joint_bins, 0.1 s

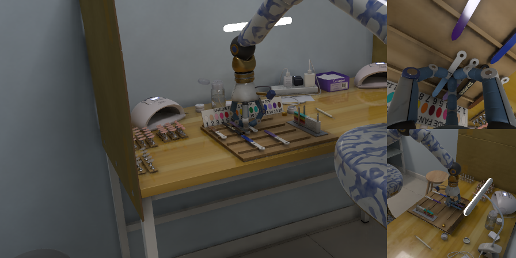R joints -25 51 -1 82 0 48 -71, 555 222 21, 0 -2 -100, -10 100 -2, 11, tips 0 -16 133, 10 7 132, -9 7 132. Torso joints 473. Base. Camera -647 690 477, 92 -22 -33, -26 -96 -8

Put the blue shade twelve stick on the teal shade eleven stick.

128 126 128 129 128 129 128 0 128 128 128 128 128 128 128 128 128 128 128 128 128
